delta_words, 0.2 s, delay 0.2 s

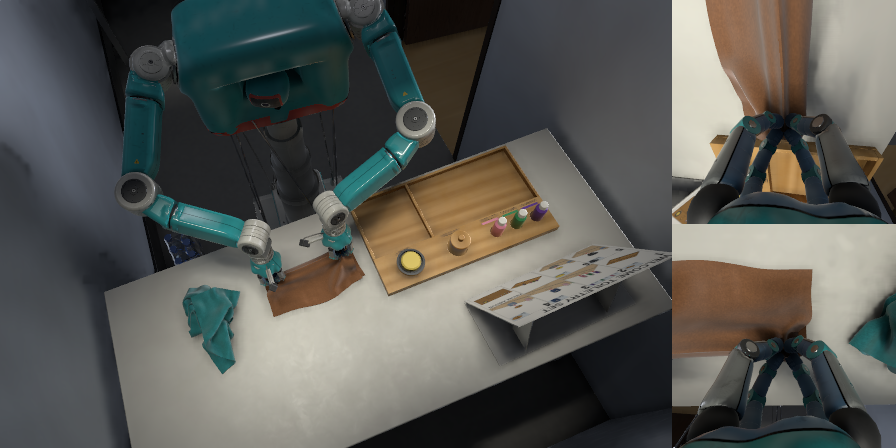R -254 1280 466, 4 99 -12, -91 9 41, 8, tips 0 -10 124, 9 0 123, 0 11 123, -9 0 122. L -69 1279 539, 5 99 -11, -91 9 41, 8, tips 0 11 123, 10 0 123, 0 -10 123, -9 0 123. Base. Camera 1355, -6 90 44, 100 6 0

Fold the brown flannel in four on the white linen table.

R left 22 down 40 away 56 tipaway 6 tipleft 2 close 8t500519488i477500484m500475484r523500484 L left 21 down 40 away 58 tipaway 6 tipleft 2 close 7t500482488i476500483m500525483r524500483 B500500500
